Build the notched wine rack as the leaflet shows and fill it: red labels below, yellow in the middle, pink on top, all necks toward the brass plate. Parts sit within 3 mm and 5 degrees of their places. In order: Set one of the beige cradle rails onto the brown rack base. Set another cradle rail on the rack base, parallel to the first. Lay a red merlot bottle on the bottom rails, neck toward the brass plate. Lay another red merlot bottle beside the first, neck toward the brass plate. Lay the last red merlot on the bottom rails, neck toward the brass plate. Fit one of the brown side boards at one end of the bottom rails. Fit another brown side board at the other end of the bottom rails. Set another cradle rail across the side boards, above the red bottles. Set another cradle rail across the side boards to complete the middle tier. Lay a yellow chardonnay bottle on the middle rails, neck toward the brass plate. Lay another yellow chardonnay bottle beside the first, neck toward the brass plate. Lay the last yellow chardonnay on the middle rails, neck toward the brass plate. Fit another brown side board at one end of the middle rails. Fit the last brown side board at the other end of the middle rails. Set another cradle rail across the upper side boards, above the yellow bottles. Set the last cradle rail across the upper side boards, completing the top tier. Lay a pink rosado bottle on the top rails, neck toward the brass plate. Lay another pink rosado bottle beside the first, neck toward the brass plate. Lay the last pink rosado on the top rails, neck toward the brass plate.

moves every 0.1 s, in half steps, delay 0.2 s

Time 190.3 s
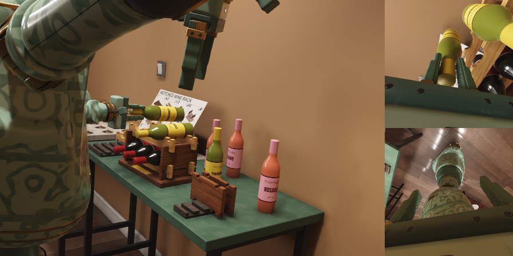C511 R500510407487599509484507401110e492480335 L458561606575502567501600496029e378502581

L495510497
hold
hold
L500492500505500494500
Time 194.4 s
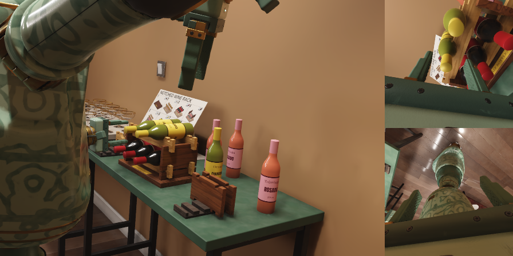C511 R500510407487599509484507401110e492480335 L449575588575498566506600496059e385516582

L571500415484494496500
L572504413484494496500
L572502417484496496500
L574500423485496499497
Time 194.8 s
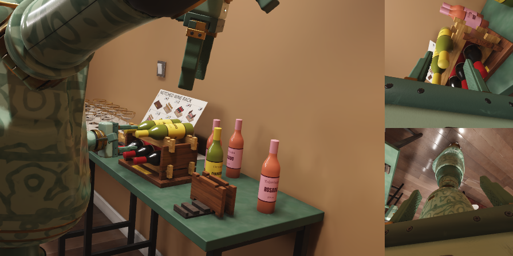C511 R500510407487599509484506401110e492480335 L462575570572504569508599485059e396529581

L579492439484498505500e566546479
L584488457482500509500e568522489
L592480481481502515500e564492501
L596476501482504522500
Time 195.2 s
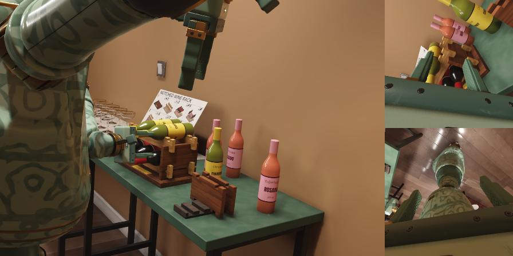C511 R500510407487599509484507401110e492480335 L478574556570514570507596474056e409539576

L598470513482506527500
L600470518480508526500
L600468518480508526500e555446511
L600466518480506528500e560446505
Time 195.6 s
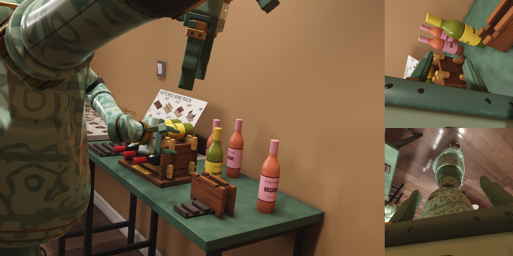C511 R500510407487599509484506401110e492480335 L498569556569533565491592462056e421532578

L600466518481504529500e561452499
L598466519480504528500
L591468518480506528500
L584468519480506528500
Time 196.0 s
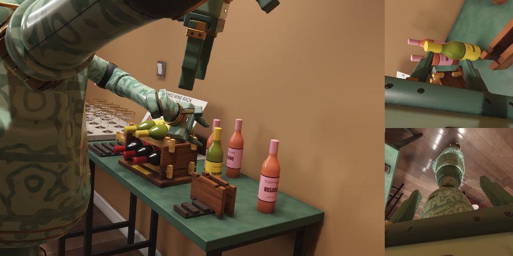C511 R500510407487599509484507401110e492480335 L519563560563554556471583451056e434523578

L566476519480506528500
L543482521479506530500
L515490523477506529500
L497494523475508528500
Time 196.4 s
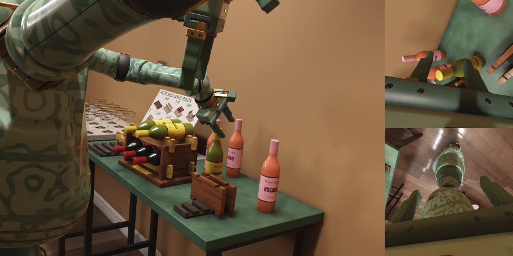C511 R500510407487599509484506401110e492480335 L536557563552574544453567442056e444516574

L483500525476508530500
L479498525476508530500
L478498522476508530500
L478498522476508530500
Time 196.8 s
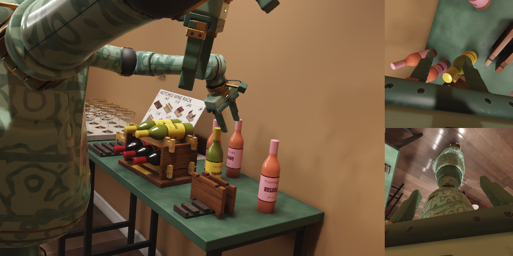C511 R500510407487599509484507401110e492480335 L535556568536589527438545436056e446512574

L475498523478506531500
L476496522479506530500
L479494519480506526500
L483496516485504522500
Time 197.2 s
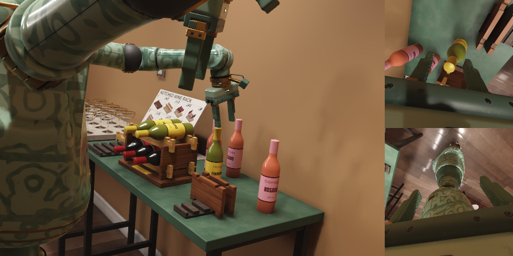C511 R500510407487599509484507401110e492480335 L530556573517598510427519434056e450509572

L488496512490502515500
L492496507495502511500
hold
hold
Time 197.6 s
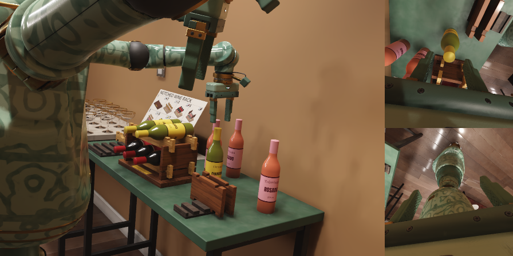C511 R500510407487599509484507401110e492480335 L528555576503600499423502436056e455507569

hold
L498510499
L498522499499500502500
L498542499
